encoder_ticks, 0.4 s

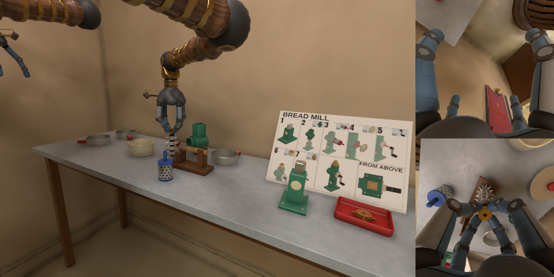R joints 11 85 -95 81 86 -84 82, 712 84 169, 0 0 -100, 98 -22 0, 24, tips 0 -21 179, 22 0 178, 0 22 178, -21 0 178. L joints 8 98 77 122 -104 -97 -41, 279 678 389, 0 0 -100, 0 -100 0, 195, tips 0 110 179, 110 0 179, 0 -110 179, -110 0 179. Torso joints 407. Camera 77 -555 365, 79 55 -26, 58 -82 3
2177,3013,965,2965,3022,1092,2986,24,0,-21,179,22,0,178,0,22,178,-21,0,178,2137,3165,2925,3432,869,950,1579,195,0,110,179,110,0,179,0,-110,179,-110,0,179,407

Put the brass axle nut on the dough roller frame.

2180,3007,974,2969,3013,1086,3486,9,0,-11,174,8,0,171,0,9,171,-7,-2,171,2137,3166,2924,3432,867,949,1579,195,0,110,179,110,0,179,0,-110,179,-110,0,179,405
